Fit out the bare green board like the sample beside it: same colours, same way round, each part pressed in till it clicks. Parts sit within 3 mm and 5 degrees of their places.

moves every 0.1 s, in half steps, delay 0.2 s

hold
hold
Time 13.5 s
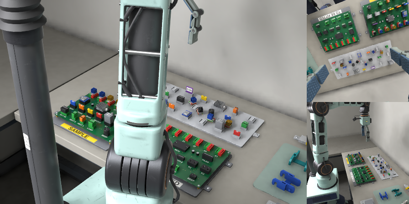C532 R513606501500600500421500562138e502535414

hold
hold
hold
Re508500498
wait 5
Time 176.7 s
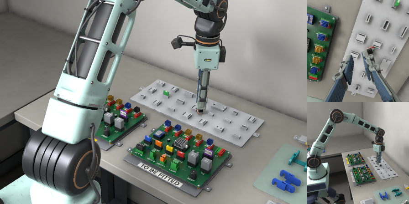C532 R540662514500600499497501600024e491553451

R500518516502486498500
R500512506502492500500
R502506502
hold
hold
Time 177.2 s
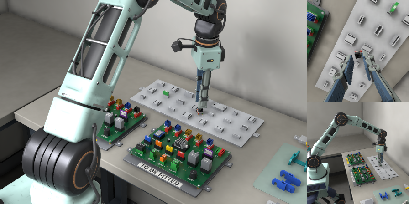C532 R541666521501600500483500599024e494559456

hold
R500514498500502500500
R500528498500504500500
R500528500
R500516500
R500506500
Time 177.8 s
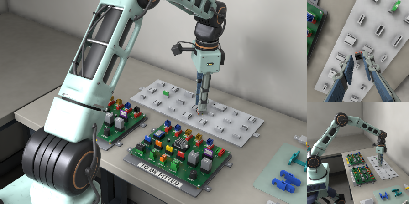C532 R541668520500600500484500599024e495560457

hold
hold
R500500500500500500483
hold
hold
hold
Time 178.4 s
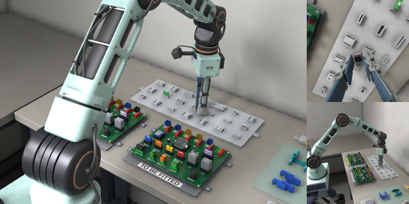C532 R542671521501600500485500599023e495561458

hold
hold
hold
hold
R500494500
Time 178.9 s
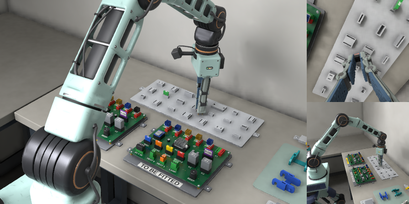C532 R541671521500600500485500599013e495561458

R500482500
R502468492500490500500
R506460478500472500500
R508460464500456500500
R509468454500444500500
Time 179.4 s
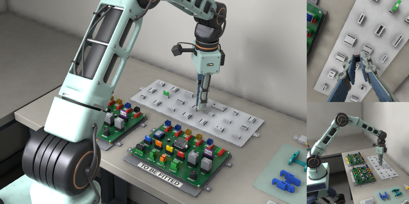C532 R542668520501600500482500598013e495559456

R511478450500434500500
R513486446500428500500
R511492446498424500500
R511494446498418500500
R511496446498416502500
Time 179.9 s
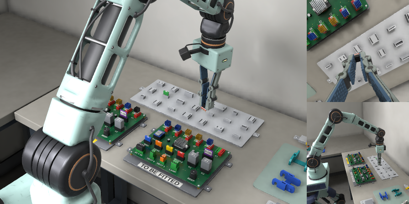C532 R544660508501600502433500575013e496551444

R513498444500414502500
R511500444500414500500
R511502444498414500500
R511502446498418500500
R511506446500420500500
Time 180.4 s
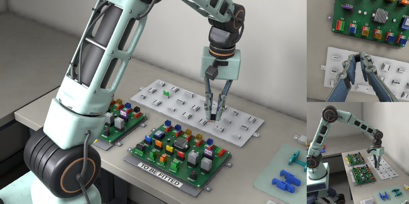C532 R547659492500600501400500504013e498547433

R511510446500424500500
R511514446500432500500
R509518456500440500500
R506518472500448500500
R504516488498462500500
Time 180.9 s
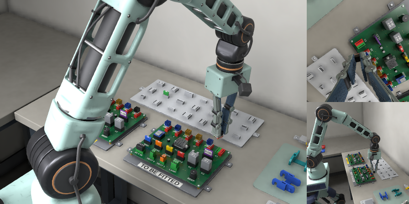C532 R550661479500600501419501442013e499544424

R502512496498482500500
R500506498
hold
hold
hold
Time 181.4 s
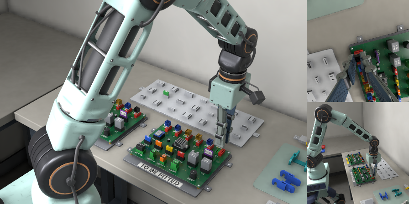C532 R551665473500600500443500418013e501545422

R500506502
R500510502502500500500
R502512500
R500512498
R500514500
R500516500
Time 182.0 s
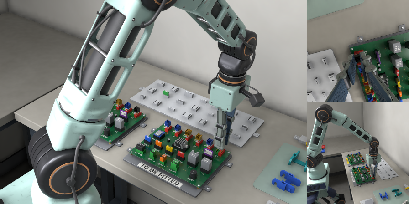C532 R551666474500600501443501418013e502545422

R500522500
R500526500
R500514500
R500500500
R500496500
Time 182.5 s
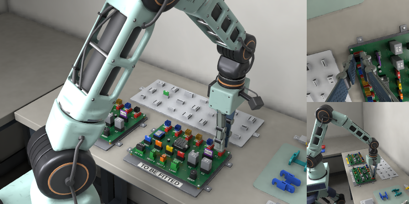C532 R551668473500600501443501418013e503546423

hold
hold
R500500500
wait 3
R500500500500500500532
hold
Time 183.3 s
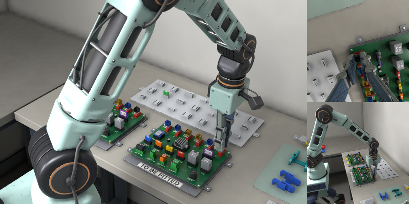C532 R551668473500600501443501418013e503545422

hold
hold
hold
hold
R500492500
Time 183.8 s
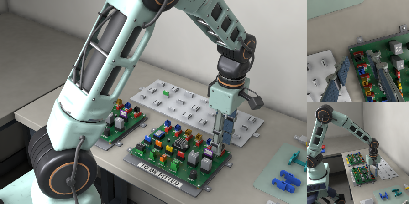C532 R551668473500600501443501418045e503545422

R500472500
R500450500
R500432500
R498420500
R496416500
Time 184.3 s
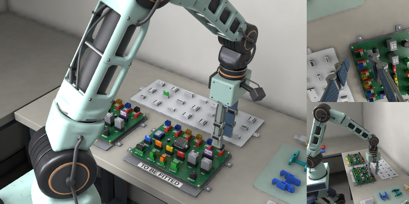C532 R551660473500600501443501418045e500544421

R496414500
R494418498
R490418498
R484418496
R478422494
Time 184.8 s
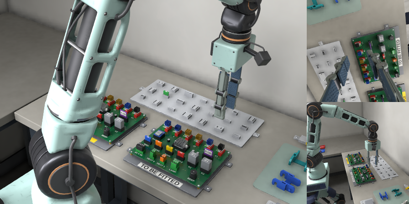C532 R550637473501600501443501418045e490539416

R466428492
R458440491
R460464491
R470486494
R486498498
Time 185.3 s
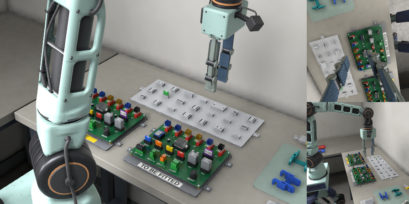C532 R541618471501600501443502418045e479536411

hold
hold
R500500500
hold
hold
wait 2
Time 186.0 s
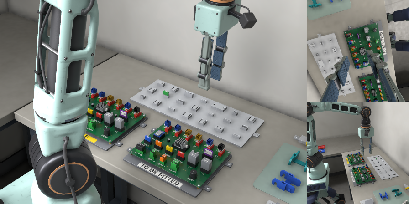C532 R538617471500600501443501418045e476535410

Re494502506
hold
hold
hold
Re494498508
hold
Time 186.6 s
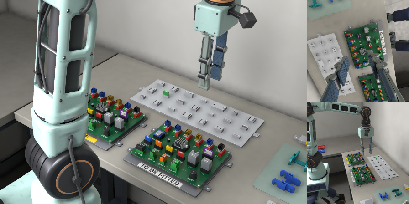C532 R538617471500600501443501418045e475536411

hold
hold
Re494502508
R492494502500500500469
R476486506
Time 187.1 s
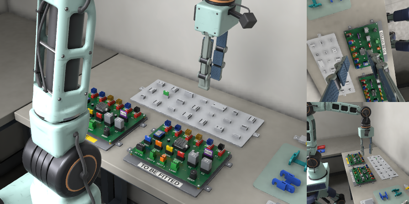C532 R538617471500600501443501418045e474535412

R456484507
R432492509
R418510513
R416532515498500500500
R426560513
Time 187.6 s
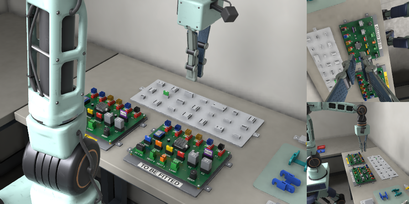C532 R529615472500600501443501418014e470535408

R446586509
R468598506
R480604504
R486604502
R490596500
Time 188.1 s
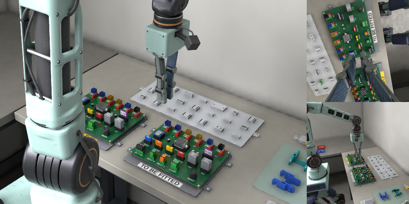C532 R512636476500600500443500418014e468535406

R494584500
R498570500
R500554500
R500536500
R500522500
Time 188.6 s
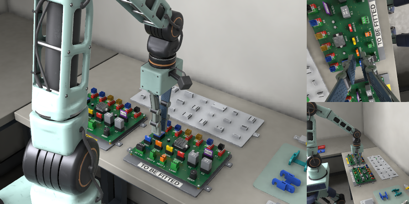C532 R510660476500600500443500418014e471536417

R500512500
R500506500
hold
hold
hold
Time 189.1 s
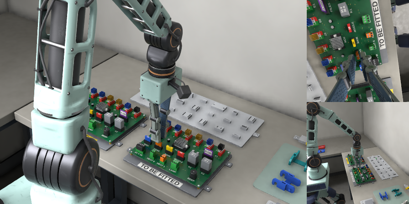C532 R510664476500600500443500418014e473537421

R500514500
R500530500
R500528500
R500516500
R498506498
hold
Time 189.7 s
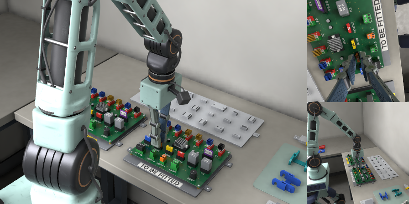C532 R510668476500600500443500418014e474538424

hold
hold
R500500500500500500486
hold
hold
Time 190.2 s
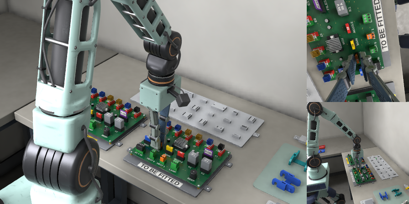C532 R510670476500600500443500418014e474538424

hold
hold
hold
hold
hold
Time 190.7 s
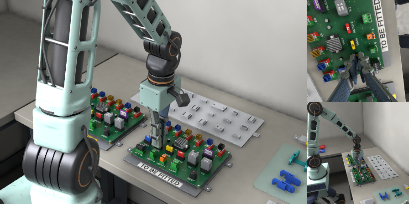C532 R510670476500600500443500418004e474538424

R502500502496500504500
R502502502490500506500
R500508500492500504500
R500514498
R500524498
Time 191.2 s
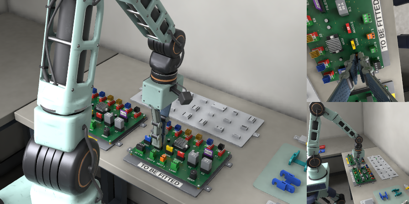C532 R510670476497600495443494418004e476539427

R500530498
R500532498
R498528498
R500512498
R500498498
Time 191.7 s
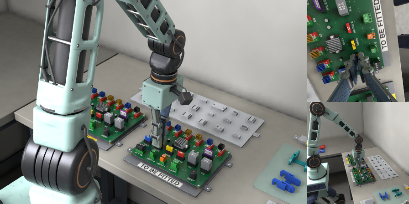C532 R510670476497600496443495418004e476539428

R500496498
R500494498
hold
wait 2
R500494500
hold
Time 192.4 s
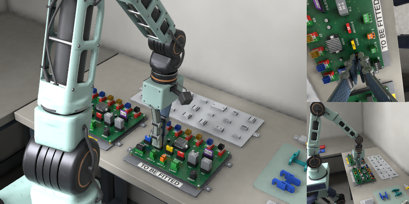C532 R510670476497600496443495418004e476539427

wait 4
R500498500500500500524
hold
R500490500
R500478500
R500454500
R498432500502500500500
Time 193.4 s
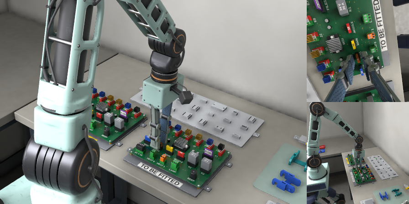C532 R510669476497600496443495418027e476539427

R498412498504500498500
R500402500504500496500
R500398500504500496500
R502404500
R500430500502500498500
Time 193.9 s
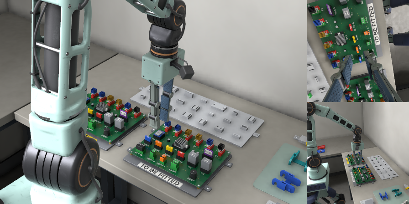C532 R510652476498600498443498418030e470535413

R500458500
R500482500
R502494500
hold
hold
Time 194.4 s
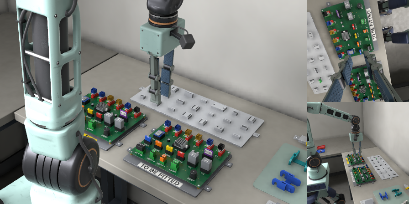C532 R510633476501600501443501418030e467535404

hold
hold
hold
hold
hold
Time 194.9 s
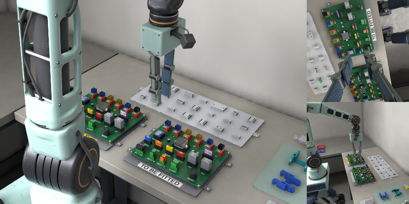C532 R510632476501600501443501418030e467535404

hold
hold
hold
hold
hold
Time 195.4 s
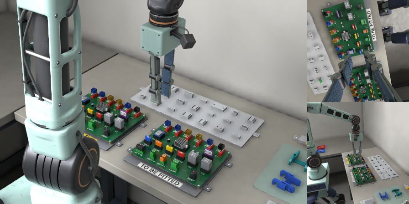C532 R510632476501600501443501418030e467535404

done
